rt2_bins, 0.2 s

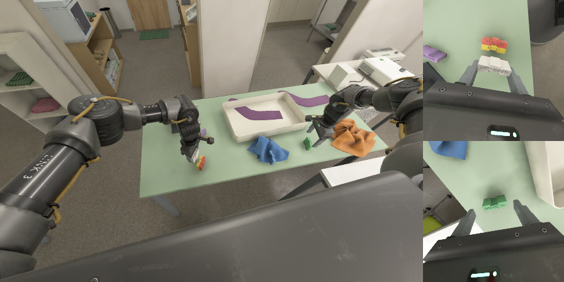R 451 -657 861, 0 0 -100, 96 -28 0, 84. L 493 -22 889, 0 0 -100, -82 57 0, 61. Base. Head -14 56. Camera 119 -18 1544, 54 -14 -83, -24 -97 0

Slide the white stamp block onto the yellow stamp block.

0 128 128 128 128 128 128 60 128 126 125 128 128 133 137 128 128 128 128 128
